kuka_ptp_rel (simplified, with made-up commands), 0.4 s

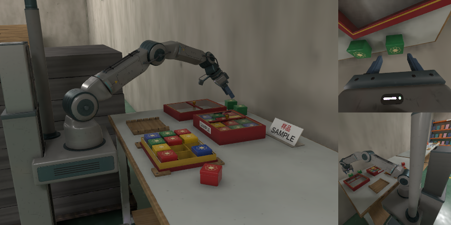R joints -16 58 11 50 -35 47 48, 827 219 81, 56 -9 -83, 18 98 1, 70. Torso joints 409. Base. Camera 21 -1240 453, 29 92 -27, 95 -31 -3

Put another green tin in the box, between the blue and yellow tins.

PTP_REL {A1 -0.45, A2 1.41, A3 -0.05, A4 -2.44, A5 0.07, A6 0.85, A7 -0.29}
